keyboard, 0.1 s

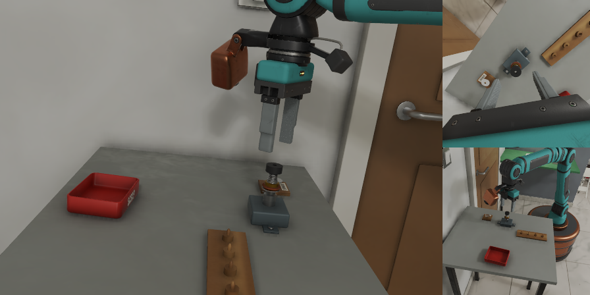R 106 158 634, 1 100 0, -52 0 -85, 66. Camera 293, 3 27 96, 99 -11 0

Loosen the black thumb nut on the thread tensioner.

> w1
